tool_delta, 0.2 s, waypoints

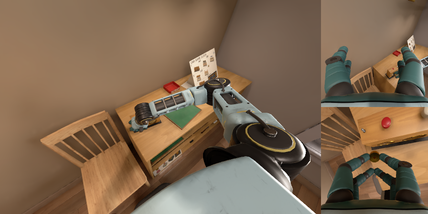R -133 548 329, -30 92 26, 94 23 25, 18, tips 19 -17 131, 19 17 131, -19 6 127, -19 -8 127. L -375 110 132, 7 14 99, 100 1 -7, 112, tips 19 66 131, 19 -66 131, -19 -66 131, -19 66 131. Base. Head -33 48. Camera 672, 0 75 66, 100 0 0

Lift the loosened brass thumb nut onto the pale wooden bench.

R463512511498499554485t500508497i500485494m500498499r500503499 L500500500500500500500 B500500500
